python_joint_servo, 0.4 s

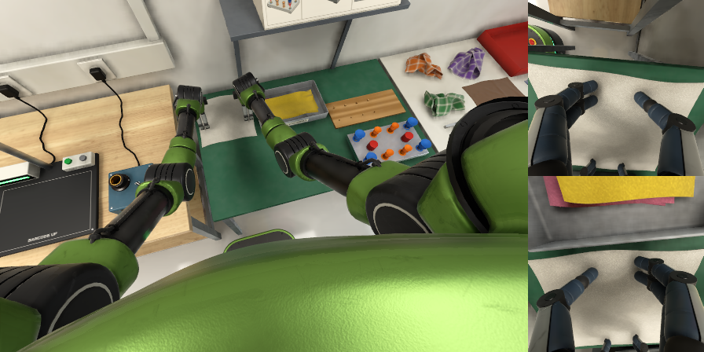R joints -12 35 51 -10 -47 -164, 721 -99 818, -1 0 -100, -100 0 1, 50, tips 0 -34 146, 12 33 147, -12 33 147. L joints -12 36 49 -11 -47 -163, 724 98 817, -1 0 -100, 100 0 -1, 50, tips 0 34 145, 12 -33 146, -12 -33 146. Torso joints 651. Base. Head -15 69. Camera 88 -15 1630, 35 -9 -93, -26 -97 0
right.servo_j([-0.211, 0.602, 0.897, -0.182, -0.827, -2.856])
right.gripper.move(0.050)
right.move_thumb(0.000, -0.034, 0.146)
right.move_index(0.012, 0.033, 0.147)
right.move_middle(-0.012, 0.033, 0.147)
left.servo_j([-0.212, 0.621, 0.863, -0.186, -0.815, -2.853])
left.gripper.move(0.050)
left.move_thumb(0.000, 0.034, 0.145)
left.move_index(0.012, -0.033, 0.146)
left.move_middle(-0.012, -0.033, 0.146)
torso.move(0.651)
base.move(0.000, 0.000, 0.000)
head.move(-0.260, 1.199)

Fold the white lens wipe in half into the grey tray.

right.servo_j([-0.213, 0.585, 0.924, -0.181, -0.839, -2.857])
right.gripper.move(0.035)
right.move_thumb(0.000, -0.025, 0.144)
right.move_index(0.012, 0.027, 0.146)
right.move_middle(-0.012, 0.026, 0.146)
left.servo_j([-0.213, 0.606, 0.884, -0.185, -0.820, -2.853])
left.gripper.move(0.035)
left.move_thumb(0.000, 0.025, 0.143)
left.move_index(0.012, -0.026, 0.145)
left.move_middle(-0.012, -0.026, 0.145)
